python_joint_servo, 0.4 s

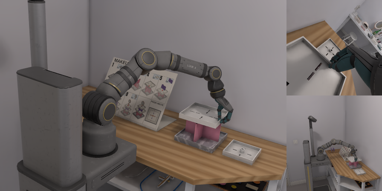R joints 2 54 -43 64 17 55 54, 556 -280 137, 5 22 -97, 6 -97 -22, 0, tips 13 34 104, 18 44 105, 4 45 105. Torso joints 567. Base. Camera -760 -715 736, 78 51 -36, 56 -82 6
arm.servo_j([0.035, 0.946, -0.748, 1.114, 0.294, 0.968, 0.946])
arm.gripper.move(0.000)
arm.move_thumb(0.013, 0.034, 0.104)
arm.move_index(0.018, 0.044, 0.105)
arm.move_middle(0.004, 0.045, 0.105)
torso.move(0.567)
base.move(0.000, 0.000, 0.000)

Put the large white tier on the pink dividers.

arm.servo_j([0.034, 0.951, -0.749, 1.112, 0.294, 0.970, 0.954])
arm.move_thumb(0.017, 0.074, 0.076)
arm.move_index(0.016, 0.019, 0.088)
arm.move_middle(0.004, 0.030, 0.096)
